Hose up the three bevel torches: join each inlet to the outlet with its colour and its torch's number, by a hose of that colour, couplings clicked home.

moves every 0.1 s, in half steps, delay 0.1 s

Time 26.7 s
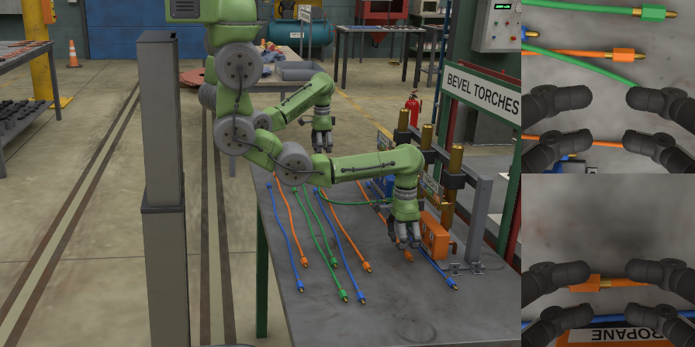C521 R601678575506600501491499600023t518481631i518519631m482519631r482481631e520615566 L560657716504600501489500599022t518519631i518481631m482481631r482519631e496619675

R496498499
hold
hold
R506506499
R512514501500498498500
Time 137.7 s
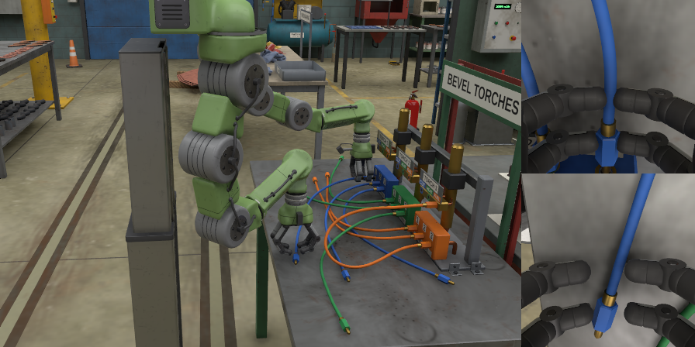C521 R526684573501600495598500518022t518481631i518519630m482519631r482481631e479632515 L594677693504600491490509599003t518510629i518491629m482486629r482513629e527605656

R498516498 L504498499
R497510497i500500501 L502498498
hold
hold
Ri500501503
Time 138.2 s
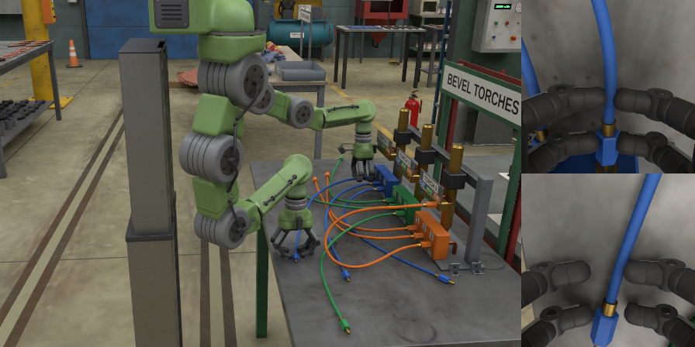C521 R526686573501600496598499518021t518481631i518518629m482519631r482481631e479633515 L595677693504600492490509599003t518510629i518491629m482486629r482513629e528603656

Ri500502503
Ri500502504
Rt500503500i500500503m500497500r500503500e502506502
R494506490t500505500i500497502m500495500r500505500 L504496499
R491508486i500496501m500495500r500505500 L510496500
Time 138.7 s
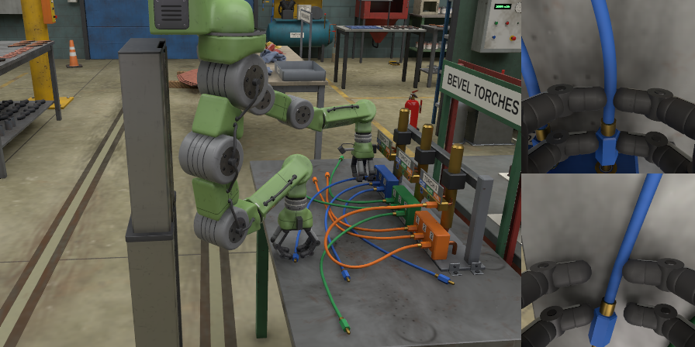C521 R526686573501600496598499518018t518483631i518517629m482517631r482482631e478634514 L595677693504600492490509599003t518510629i518491629m482486629r482513629e528604656

R493506486t500504500i500501502m500495500r500500499 L515496499
Rt500503500i500503502m500495500 L516498500
R497506493m500495500r500498499 L516496500i500523484r500477486
Rt500503500m500501500 L516494500t500485490
L516496500m500523486
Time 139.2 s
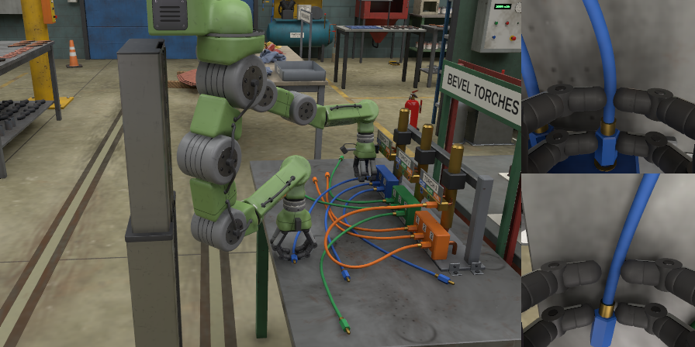C521 R525687572501600496598499518013t518489630i518517629m482512631r482481630e478633513 L597677693504600491490509599003t518510629i518491629m482486629r482513629e531601658

Rt500502501
Rt500502501 L504496499
Rt500502501 L498496498
Rt500502501 L497496497r500477485
R499504496498500500500t500502501 L495496497
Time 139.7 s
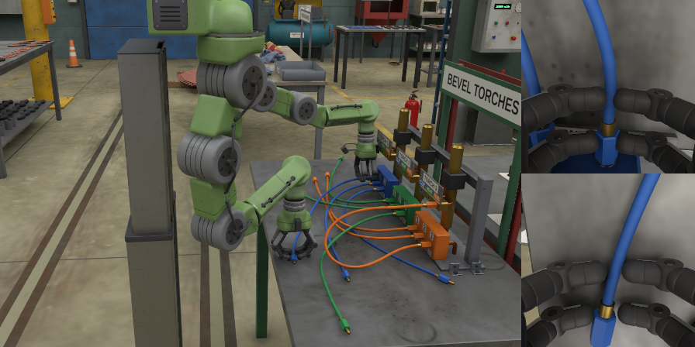C521 R525687572501600496598500518009t518492630i518517630m482514631r482481630e478633513 L598677693505600492490509599003t518510629i518491629m482486629r482513629e531601658

R499504496
Rt500501501
Rt500502501
hold
hold
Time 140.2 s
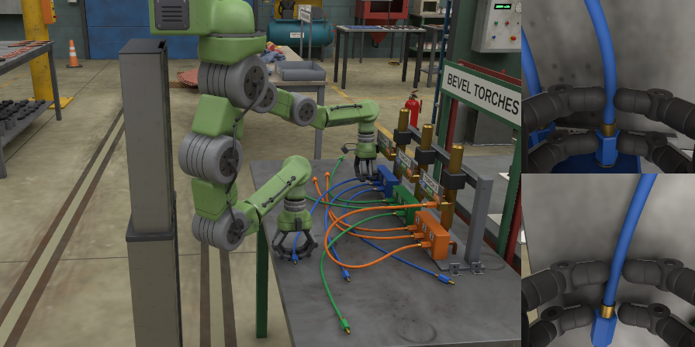C521 R525687572501600496598500518007t518494630i518517630m482514631r482481630e478633513 L598677693504600492490509599003t518510629i518491629m482486629r482513629e531602657

Rt500502501
hold
hold
R499502496t500502501
hold
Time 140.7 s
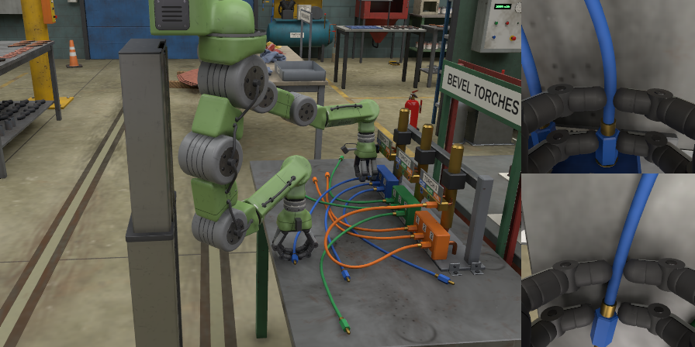C521 R525687572501600496598500518007t518496630i518518630m482515631r482481630e477633513 L598677693504600492490509599003t518510629i518491629m482486629r482513629e531602657

Rt500502500
Rt500503500
hold
hold
Rt500501498i500494498m500494497r500505498
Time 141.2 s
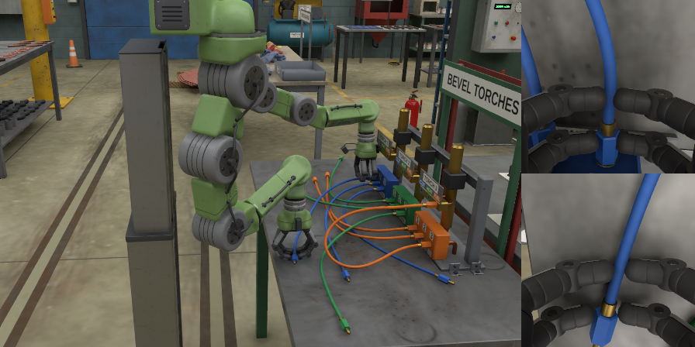C521 R525686572501600496598500518007t518497631i518519631m482515631r482481630e478633513 L598677693504600492490509599003t518510629i518491629m482486629r482513629e530602657

Rt500507493i500484492m500485491r500515492
Rt500512489i500476486m500477485r500522487
Rt500514489i500476485m500478485r500523486
Rt500510493i500482491m500484491r500517491
Rt500509494i500485492m500486492r500515492
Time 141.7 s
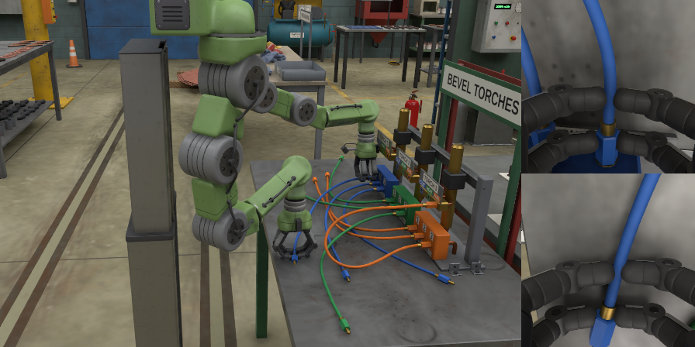C521 R525687572501600495598500518003t518497629i518516629m482511628r482485629e478633513 L598677693504600492490509599003t518510629i518491629m482486629r482513629e530602657

R497500497
R497498497t500503497i500489495m500491495r500511495
R497496497t500492500i500496499m500501500r500503499
Rt500485501i500502501m500507502r500497501
Rt500485502i500504502m500508502r500497501
R498498491t500489502m500508502r500496501
R498500483t500496501i500504502m500504501
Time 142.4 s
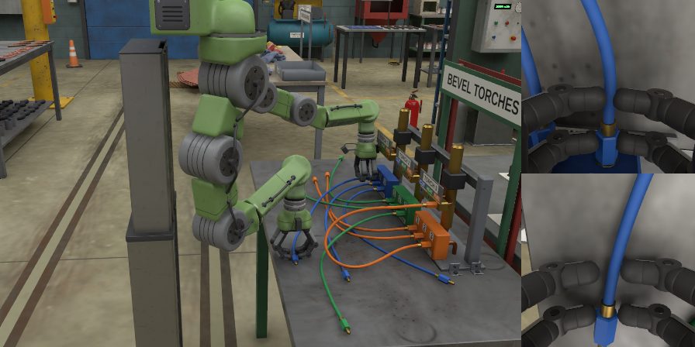C521 R525686571501600495598500518017t518485630i518517630m482516630r482483630e478633513 L598677693504600492490509599003t518510629i518491629m482486629r482513629e530602657

R497502479500504500500i500502501m500501500r500499500
R497502479500508500500
R497504485t501500500r500501500
hold
hold
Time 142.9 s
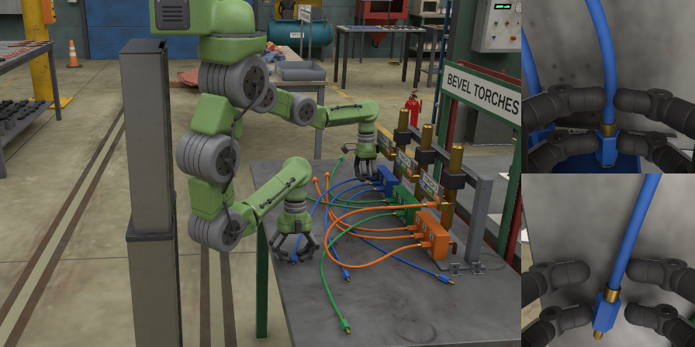C521 R525686568501600496599500514023t518481630i518520631m482519631r482481631e475633511 L598677693504600492490509599002t518510629i518491629m482486629r482513629e530602657

R497502497i500500501
Rt500502500i500498500m500497500r500503500
R495504503t499504500i500495500m500495500r500505500
R494506509t499504500m500495500r500505500
Rt500503501i500495501m500495500r500505500
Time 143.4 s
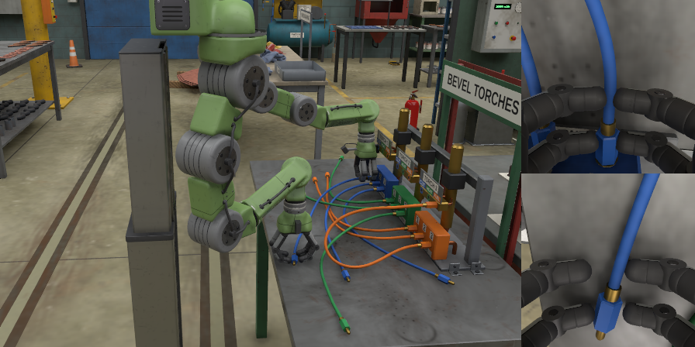C521 R524687568501600495599500514018t519484630i518517630m482516631r482483631e476633511 L598677693504600492490509599002t518510629i518491629m482486629r482513629e530602657

Rt500502501i500496501m500495500r500501500
Rt500502501i500496501m500499500
Rt500502500i500496500m500500499r500500499
Rt500503500i500495500
Rt500503500
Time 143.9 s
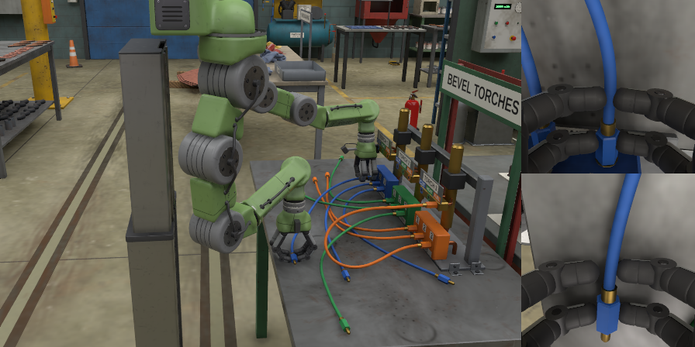C521 R524687569501600496599500514010t518487630i518513630m482514631r482484631e476634512 L598677693504600492490509599002t518510629i518491629m482486629r482513629e530602657

R497504497t500503501i500496501
Rt500503501i500496501
Ri500500501
Rt500499500i500499500
Rt500505497i500490495m500490495r500511495
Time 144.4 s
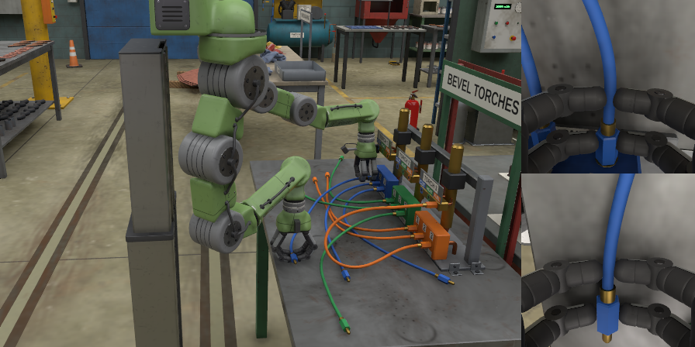C521 R524686569501600496599500514006t518490631i518511631m482515630r482484631e476634512 L598677693504600492490509599002t518510629i518491629m482486629r482513629e530602657

Rt500510493i500481488m500481489r500519488
Rt500515490i500476483m500476484r500525483
Rr500523484
Rt500514491
R497496497i500477485e503510505 Li500523484r500477485e502496500
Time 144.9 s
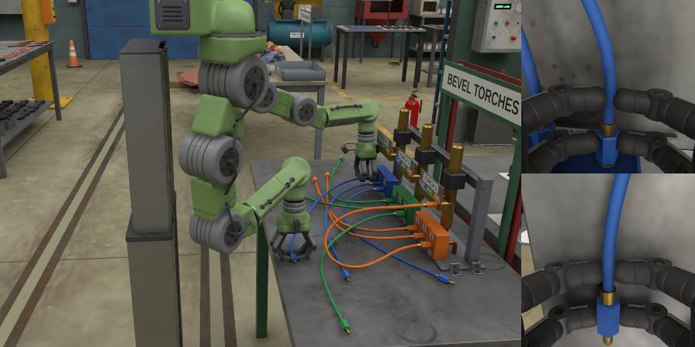C521 R524687569501600495599500514004t518491629i518511629m482512629r482487629e476634512 L598677693504600492490509599002t518510629i518491629m482486629r482513629e530602657

R497468497 L496498499t501491494i500516490m500517491r500483490
R498440500 L498498498t501501499i500502498m500505498r500496498
R498450500 L498496498t500508501i500491501m500496501r500505501
R498480500 L498496498t500509501i500489501m500494501r500506501
L498492500t500508501i500489501m500494501r500506501
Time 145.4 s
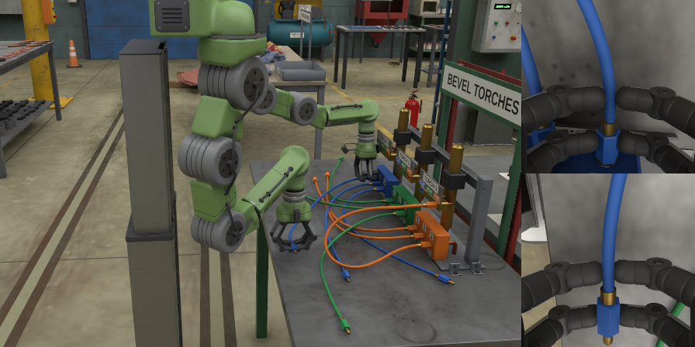C521 R524678569501600495599499514004t518491629i518510629m482512629r482487629e477634513 L598677693504600492490509599011t518514630i518488630m482484630r482515630e531601657

L496486499t500503501i500494501m500496501r500504501
L484474497i500499500m500499500r500501500
L467462493t500499500
L430460491m500501500e442542477
L402464488e423554470
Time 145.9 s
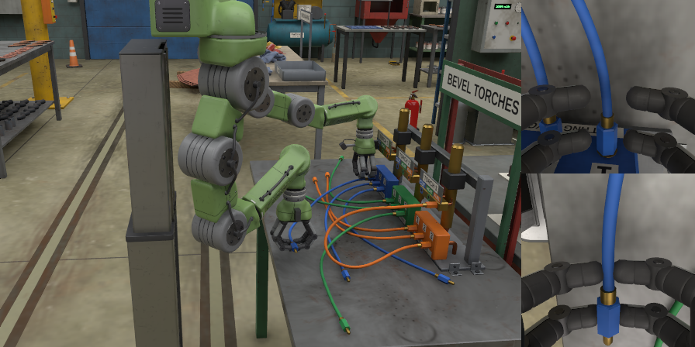C521 R524678569501600495599500514004t518491629i518510629m482512629r482487629e477634513 L595672693504600492490509599023t518519631i518480631m482480631r482520631e527603656

L404478489
L426486492
L460496495
L486498499
hold
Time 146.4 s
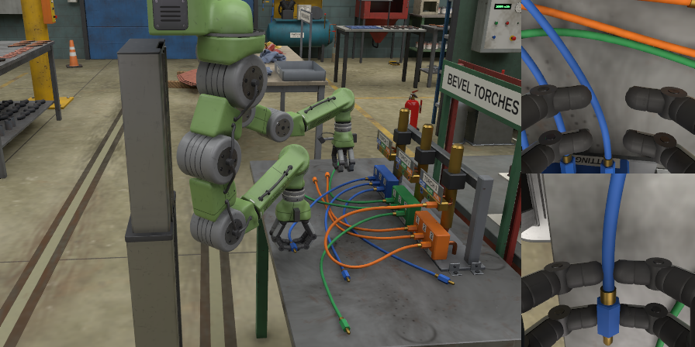C521 R524678569501600495599500514004t518491629i518510629m482512629r482487629e477633513 L576667691505600492490508599022t519519631i518481631m482481631r482519631e512613650

L498498498
hold
hold
hold
R497498495
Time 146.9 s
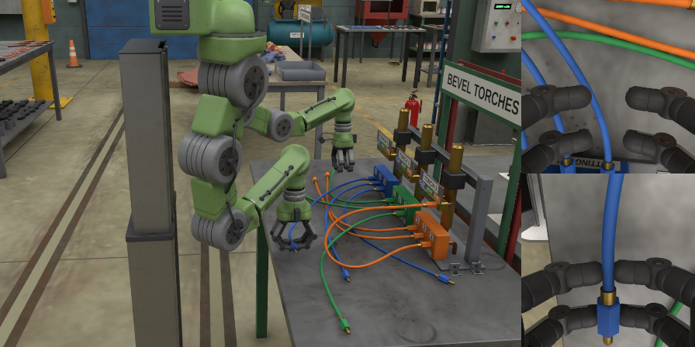C521 R524678569501600495599500514004t518491629i518510629m482512629r482487629e477633513 L576667691504600492491509599022t519519631i518481631m482481631r482519631e512613650

L497498497
hold
R497500497
R497500497
hold
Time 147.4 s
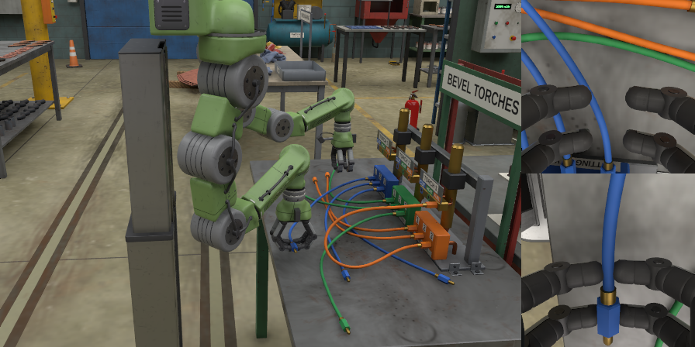C521 R524678569501600495599500514004t518491629i518510629m482512629r482487629e477633513 L576667691504600492491509599022t519519631i518481631m482481631r482519631e512613650

hold
B500502500
B501508500
B502518500
B504528500
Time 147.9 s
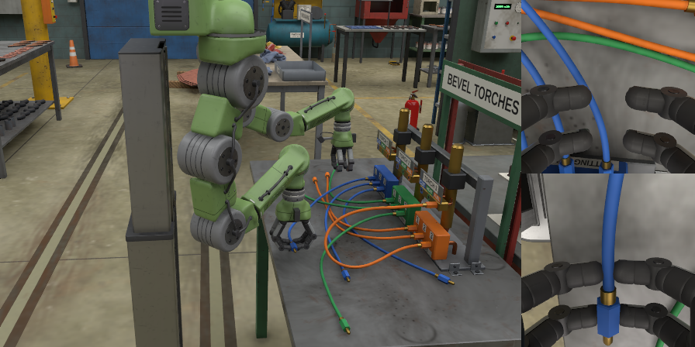C521 R524678571501600496599500514004t518491629i518510629m482512629r482487629e477633516 L576666693504600492490508599022t519519631i518481631m482481631r482519631e512613653

B505537500
Ri500477484 B506545501
B506552501
B506557501
B507559500
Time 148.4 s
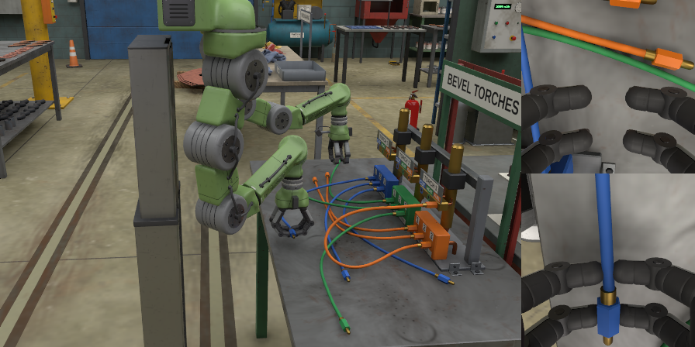C521 R524678596501600495599500515004t518491629i518510629m482512629r482487629e477633540 L576667718504600492490509599022t519519631i518481631m482481631r482519631e512613677

B508560500
B508561500
B507559501
B507556501
B506550501
